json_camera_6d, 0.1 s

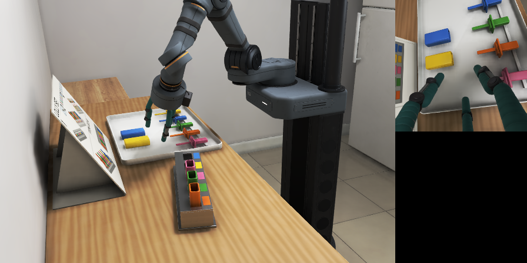R -121 -13 1337, -20 63 75, 67 -47 58, 71. Base. Camera 568, -4 -93 -37
{"arm": {"position": [-0.121, -0.013, 1.337], "rotation": [-0.718, -0.615, 0.327, 0.666, -0.471, 0.578], "gripper": 0.071}, "base": [0.000, 0.000, 0.000]}

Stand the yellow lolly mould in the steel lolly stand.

{"arm": {"position": [-0.135, -0.013, 1.356], "rotation": [-0.658, -0.578, 0.481, 0.742, -0.392, 0.544], "gripper": 0.071}, "base": [0.000, 0.000, 0.000]}
